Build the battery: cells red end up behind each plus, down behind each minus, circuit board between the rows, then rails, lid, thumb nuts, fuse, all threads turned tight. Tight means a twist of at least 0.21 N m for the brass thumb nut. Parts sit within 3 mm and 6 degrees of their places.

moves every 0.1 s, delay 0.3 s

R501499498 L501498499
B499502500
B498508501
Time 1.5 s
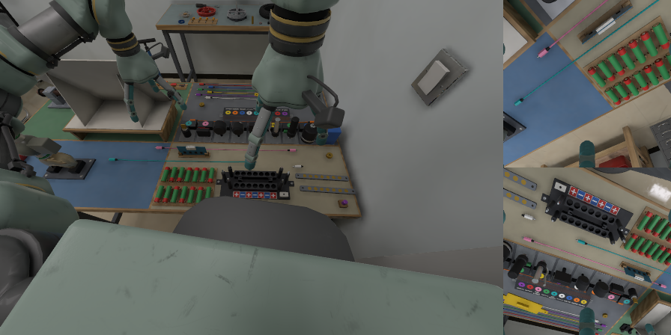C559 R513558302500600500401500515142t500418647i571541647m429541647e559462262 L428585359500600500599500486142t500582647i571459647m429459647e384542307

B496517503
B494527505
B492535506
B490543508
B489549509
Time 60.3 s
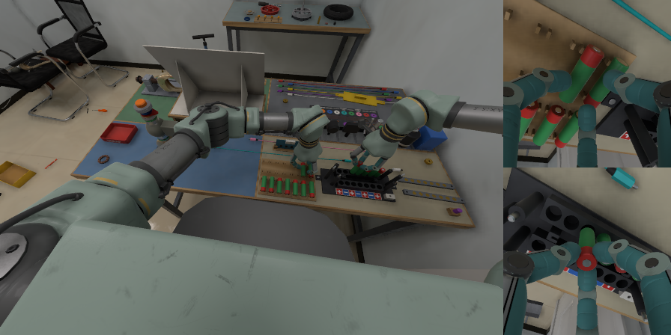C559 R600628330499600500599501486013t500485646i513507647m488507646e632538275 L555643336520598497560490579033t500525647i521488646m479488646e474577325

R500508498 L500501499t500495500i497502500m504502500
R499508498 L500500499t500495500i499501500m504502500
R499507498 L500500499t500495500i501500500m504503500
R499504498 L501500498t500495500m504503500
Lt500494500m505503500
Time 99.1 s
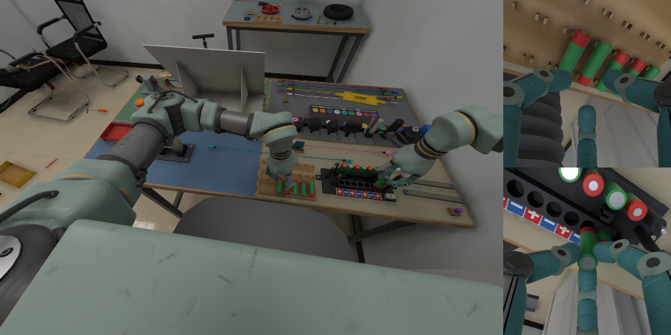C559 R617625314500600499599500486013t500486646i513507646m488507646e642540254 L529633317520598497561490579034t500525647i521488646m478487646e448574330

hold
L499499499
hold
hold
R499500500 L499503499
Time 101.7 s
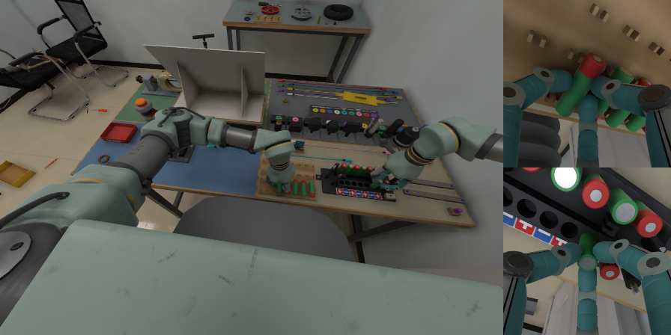C559 R617633315500600500599500486013t500486646i513507646m488507646e642544257 L531646318520598497560490579012t500510645i520488646m492498644e450581328

Rt500503499i496498498m503499498 L500498498
Rt500499500i501500500m499500500 L500495498500500499500i483512491
Rt500498500i502501500m498501500 L500490498501502498500
Rt500498500 L500483499503506497500t500492496i485510493m507502496
R499496499 L500474500507515494500
R498492499t500496500i503501500m497502500 L502468500511523491500
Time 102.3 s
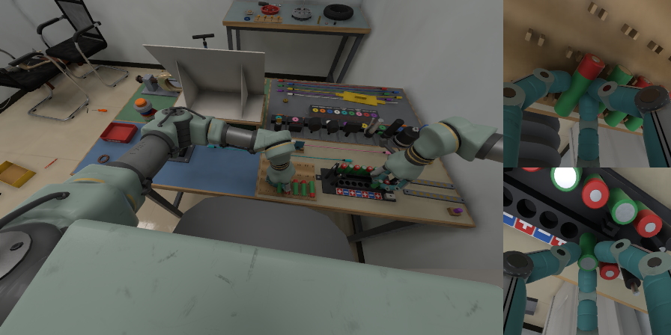C559 R616633315500600500599500486016t500485646i514508647m487508646e642544256 L531645317520598497561490579010t500509645i520487647m494498643e450581328

R496482500t500493500i506503500m494504500 L508464500516531487500m508502496
R492472500501500502500 L516464500518536486500t500491495i485511492m509502495
R483462502502500507500i504503500m495502500 L525466502519538485500t500490494i484512491m510503494
R474455503502500514500t500498500 L531469504519539484500
R462453506503500523500e502490491 L534471504519539484500t500490495
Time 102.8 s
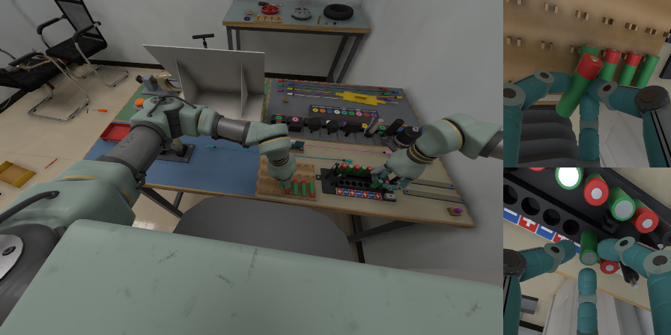C559 R615628315499600500599501486028t500478646i519511647m481511646e642542255 L534631318535593505582467547010t500509645i519487647m494499643e445572331

R455454507504500530500e502496492 L534471504519539484500t500491495
R450455508505500533500 L535471505519539484500t500495497i489510494m505501497
R449457508505500534500 L534472505519538484500
R450462508504500532500 L529476504517533486500t500494497
R453471507504500529500 L523479503514527489500m505500498
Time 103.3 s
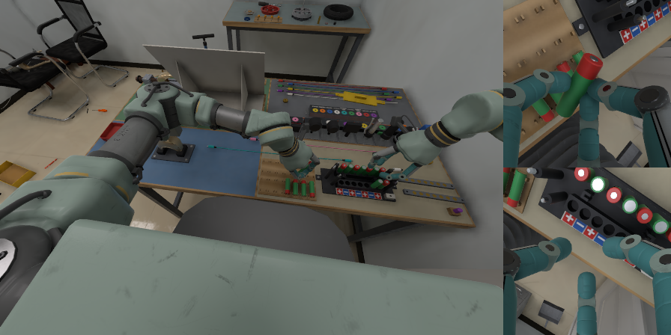C559 R598608318464593505592536487033t500476646i521512647m479512646e643539250 L551618320560580501579442480010t500509645i519487647m494499643e447565332

R459487505503500521500 L514486501508517493500
R467501504502500513500 L507492501504509496500
R476510502
R484511501 L499498499501501499500
R491507499
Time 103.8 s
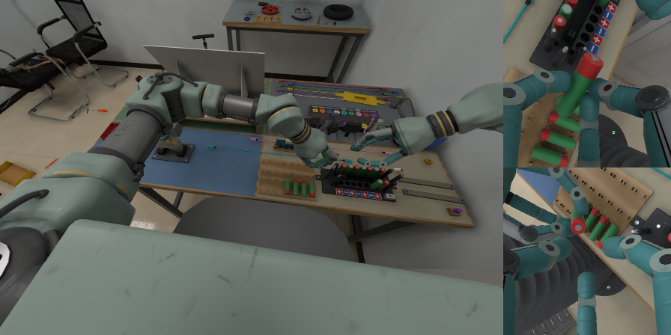C559 R578598321432573510572569490033t500476646i521512647m479512646e643543250 L561610321570571491555439444010t500510645i520487647m493499643e450562333

hold
hold
hold
R499499499
hold
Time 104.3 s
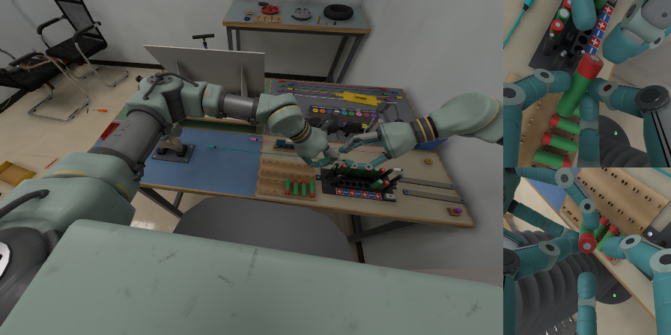C559 R573601322430571510570571490033t500476646i521512647m479512646e643545253 L561610321570571490554439442010t500510645i520487647m493499643e450562333

R496501500
R493504500499500500500
R490507501
R488508501499500499500t500503500i496498500m503499500
R489507501499500499500t500504500i496497500m504498500
R490505500499499499500i496497500
R494503500t500504500i495497500m504498500
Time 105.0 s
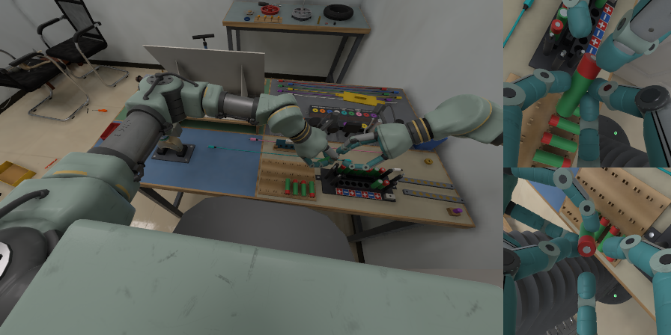C559 R571603323430571509570571490033t500476646i521512647m479512646e642546255 L561610321570571490554439442010t500510645i520487647m493499643e450562333

Rt500504500i495498500m504498500
Ri495498500
Rt500504501i495497500m504498501
Rt500504500i495497499m504498500
Rt500499500i500500499m504498500 Lt500495498i492508496m504501498
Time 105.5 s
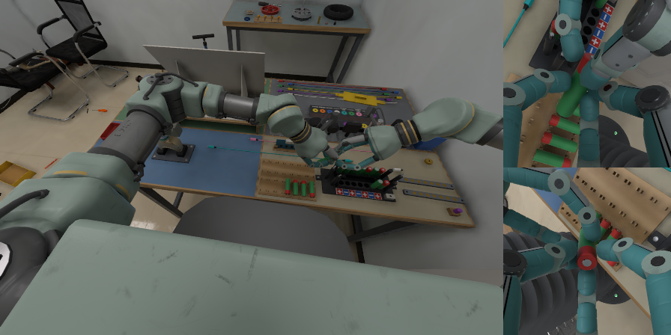C559 R568606323431572508571570489019t500482646i515508647m484509646e641546258 L561610321570571490554439442010t500510645i520487647m493499643e450562333

Rt500502499i497498498m502499499 Lt500498499i497503499m501500499
Rt500508496i490494494m509495495 Lt500501500i501500500m499500500
Rt500514494i483490491m514492491 Lt500502500i502499500m498499500
Rm514492492 Lt500503500i502498500m497498501
Lt500504500i503498500m496498501
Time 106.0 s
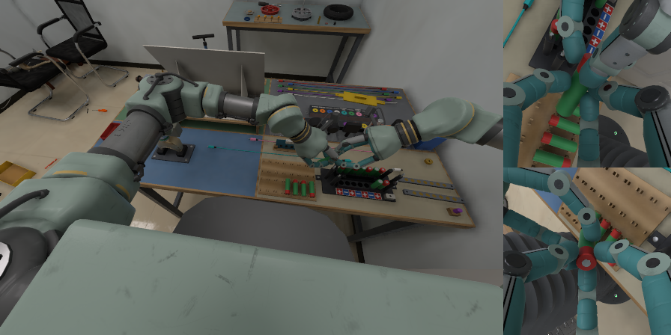C559 R568606323431572508571570489015t500483647i513508647m487508647e641546258 L561610321570571490554439442011t500510645i520487647m493498643e450562333

Lt500513501i505497500m490493502
Lt500514501i503500500m490492503
Rm513491492 Lt500514501i500501499m491493502
Rt500513494i483489490m515490491 Li497503500m495495502
Rt500514493i481488488m517489489 Lt500506501i496503500
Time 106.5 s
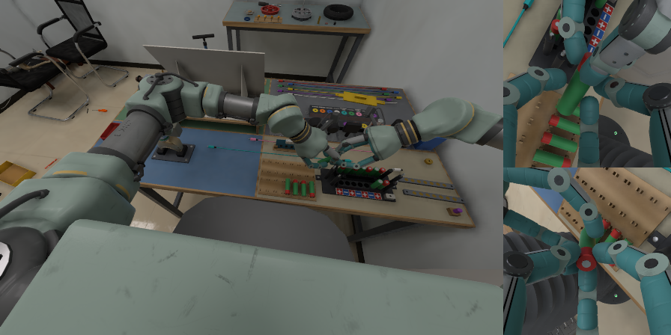C559 R569606323431572508571570489013t500485646i512507647m488508646e641546258 L561610321570571490554439442029t500520646i525484647m485493645e450562333

Rt500516492i479487486m519488488 Lt500503501m498498500
Rt500511495i485491491m513491492 L499499499t500501501m499499500
Lt500500501
Lt500499500
Rt500513494i483490490m514489491 Lt500498500
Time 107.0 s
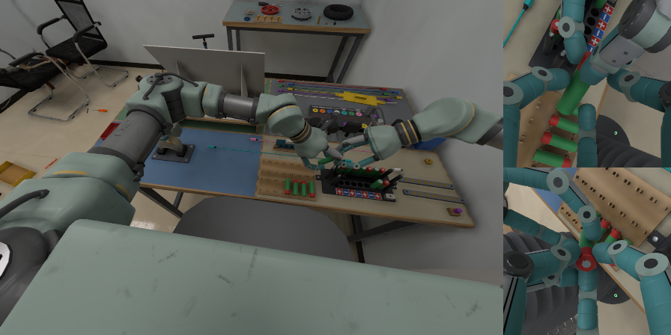C559 R569606323431572508571570489012t500485646i512507647m488508646e641546258 L561610321570571490554439442036t500529646i522487647m479488646e450562333

Rt500515493i481489488m516488490
Rt500516491i479487486m518487487 L497497499t500497500
R502499498500500498500 L495495500
R512500496499500492500t500513493i482489489m515489490e499491501 L490492500499497502500t500497500
R525503494498500485500t500511494i485491491m513491492e500485499 L485492499496493503500
R540505491498500476500 L481497497492484506500
R552509489497500469500 L480505495488475510500
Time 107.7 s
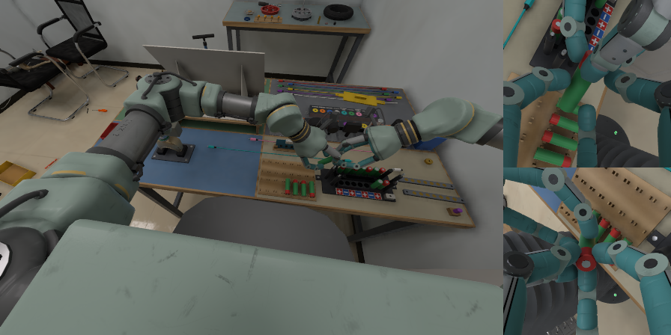C559 R569606323431572507572569489012t500485646i511507647m488507646e641546258 L560609322570571490554439442034t500525647i522487647m479488646e449562333

R560510488496500464500t500513494i484490491m514491492 L480512493484468513500
R562512488496501463500t500514493i482489489m516490490 L481516492482463515500
R556515489496501467500t500516492i481488487m518489488 L482518493481461515500
R546519491497500472500i480488487m519488488 L482519493481460516500
R532524493498500482500t500517492 L482519494481461516500
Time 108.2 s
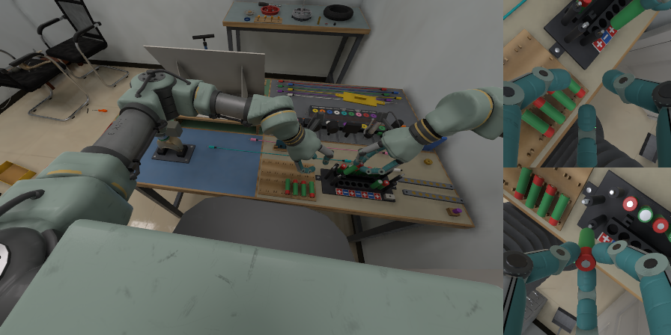C559 R595612318473596503595527487012t500485646i511507647m488507646e642537255 L551612320559580501579442481033t500524647i522487647m479488646e447561333

R520527495499500490500 L481519494481461516500
R510526497499500496500t500514493i483489489m516490490 L482519494481461516500
R505519498t500512494i486491491m513492492 L482520493482462515500
R501510499 L485522494484468513500
L487526496488475510500
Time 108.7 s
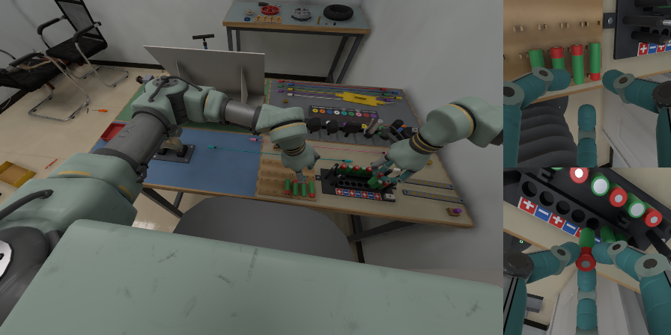C559 R610623315499600500599501486012t500485646i511507647m488507646e641538257 L542622318535594504581468549033t500524647i522487647m479488646e454564332

L492529498493485506500
L495529498497493503500
L498522498
L499514499
L500506499
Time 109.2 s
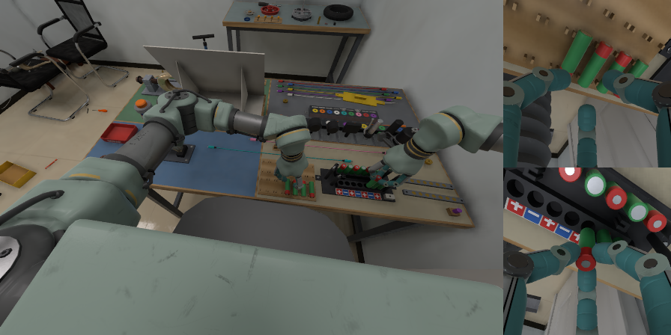C559 R611626315500600499599500486013t500485646i511507647m488507646e641540258 L537634316520598497561490579033t500524647i522487647m479488646e456572330

hold
hold
hold
R499500500 L499502500
R498502501 L498507500
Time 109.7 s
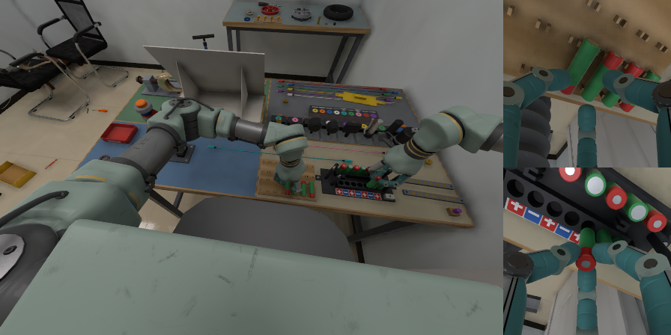C559 R611626315500600499599500486013t500485646i511507647m488507646e641540258 L537639316520598497561490579033t500524647i522487647m479488646e456575329

R498504502 L498512500500499500500
R498505502 L498514500
R498505501 L499513500
R499506500 L499511500t500495500i496503500m503502500
R499506499 L499507499t500494500i495503500m504502500
R500508498 L500504499i495503500m504503500
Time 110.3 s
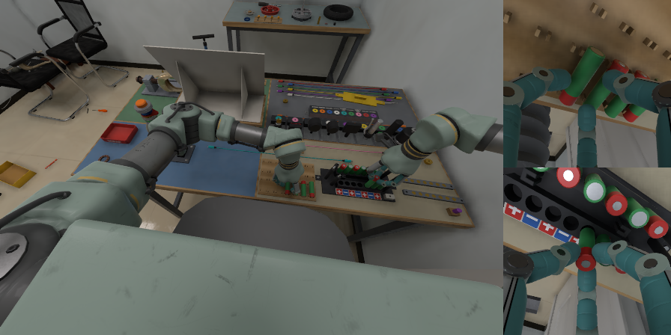C559 R610629316500600499599500486013t500485646i511507647m488507646e640541259 L537644317520598497560490579033t500524647i522487647m479488646e456578328

R500508498 L500502499t500494500i495503500m504503500
R500508498 L501501499t500494499i499500499m504503500
R499506498 Lt500494499m504503500
R499504498 L501501499t500493499m505503500
Lm505503500
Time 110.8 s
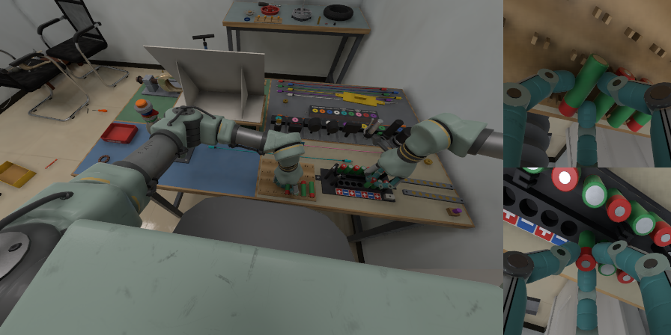C559 R611633316500600500599500486013t500485646i511507647m488507646e640543260 L537646317520598497560490579023t500518648i518489648m483491647e456580328

L500501499t500494500i499501500m505503500
R499499499 L500501499t500499499m505504499
L500501499m506504499
Lm506504499
Lm506504499
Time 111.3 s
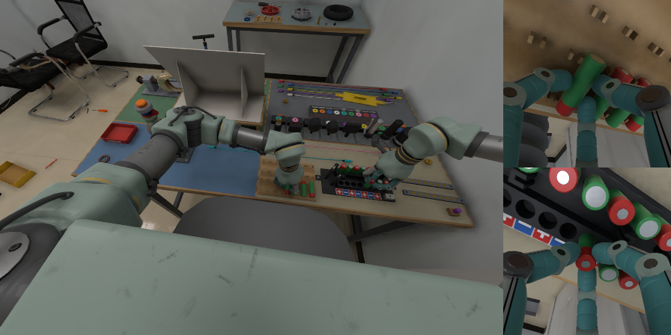C559 R611634316500600500599500486013t500485646i511507647m488507646e640543260 L538646317520598497561490579018t500513648i521488647m488493648e457580328

Lm507504499
Lt500495498i492504497m508504495
Lt500490495i486507493m514507490
Lt500487493i481510490m518509486
Rt500509495i490492494m510494494 Lm516506490
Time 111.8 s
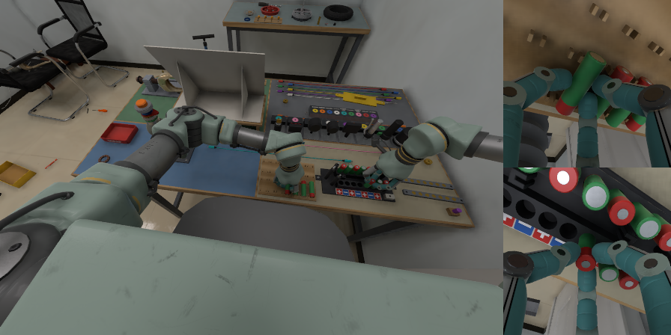C559 R611634316500600500599500486012t500485646i511507647m488507646e640543260 L538646317520598497561490579015t500513647i521489647m491496648e457580328

Rt500503498i496497498m504498498 L500498499t500490495m514504492
Rt500499500i501500500m499500500 L499495499500500499500
Rt500498500i502501500m498501500 L499490499501502498500
R499498499t500498500i502501500m498501500 L499484499503506497500i482511491
R499496499t500498500 L499476499507514494500
